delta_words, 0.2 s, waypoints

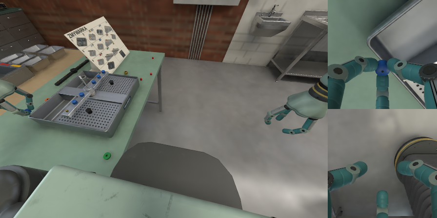R 451 369 228, 0 100 0, -66 0 -75, 48, tips 0 -32 147, 28 16 147, -28 16 147. L -577 358 282, 0 100 0, 32 0 95, 14, tips 0 16 146, 14 -8 146, -12 -7 146. Base. Camera 472, 0 78 63, 100 0 0

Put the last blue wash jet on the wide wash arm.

R right 0 tipaway 0 open 1t500500500i500500500m499499500 L right 75 up 17 away 3 ccw 17 close 14t500490495i486508492m513508492 B500500500
